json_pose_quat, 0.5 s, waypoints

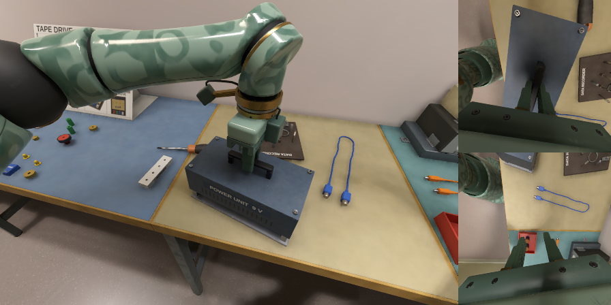R 439 -356 1126, 1 1 -100, 100 0 1, 36. L 478 -43 971, 0 1 -100, 87 -49 0, 14. Base. Head 0 43. Camera 206 0 1252, 73 0 -68, 0 -100 0
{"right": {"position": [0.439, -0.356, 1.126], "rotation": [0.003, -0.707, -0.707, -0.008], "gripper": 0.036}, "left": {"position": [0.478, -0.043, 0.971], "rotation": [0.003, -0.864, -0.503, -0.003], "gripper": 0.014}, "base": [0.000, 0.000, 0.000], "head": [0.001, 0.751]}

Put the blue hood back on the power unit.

{"right": {"position": [0.439, -0.356, 1.127], "rotation": [0.003, -0.709, -0.705, -0.009]}, "left": {"position": [0.477, -0.042, 0.959], "rotation": [0.002, -0.864, -0.504, 0.003], "gripper": 0.000}}
